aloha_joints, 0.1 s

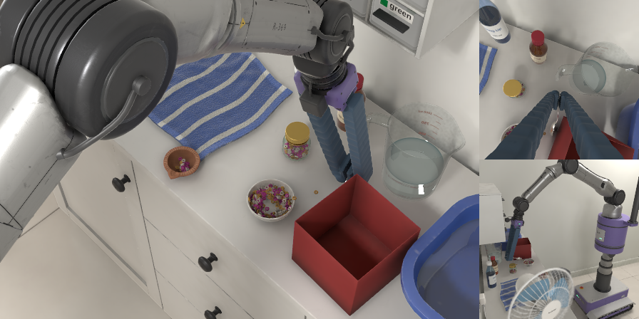R joints -4 60 71 -11 36 3, 999 23 58, 25 -9 -96, 14 -98 13, 0. Torso joints 237. Camera 293 -381 1191, 42 40 -81, 68 -74 -1
[-0.071, 1.040, 1.244, -0.190, 0.622, 0.054, 0.00, 0.237]

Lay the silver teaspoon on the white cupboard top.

[-0.058, 1.022, 1.263, -0.094, 0.602, -0.076, 0.00, 0.237]
